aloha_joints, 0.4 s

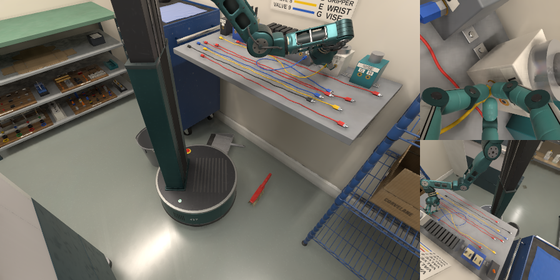R joints 4 33 72 43 -110 10, 620 119 937, 54 53 -66, 84 -39 38, 6, tips 0 -10 149, 9 5 153, -11 6 151. Torso joints 720. Base. Camera 162 -794 1391, -5 69 -72, 100 4 -3
[0.065, 0.570, 1.249, 0.756, -1.926, 0.181, 0.04, 0.000, -0.010, 0.149, 0.009, 0.005, 0.153, -0.011, 0.006, 0.151, 0.720, 0.000, 0.000, 0.000]

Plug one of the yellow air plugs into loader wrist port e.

[0.090, 0.530, 1.370, 0.783, -1.978, 0.229, 0.10, 0.000, -0.014, 0.149, 0.015, 0.008, 0.153, -0.014, 0.008, 0.150, 0.720, 0.000, 0.000, 0.000]
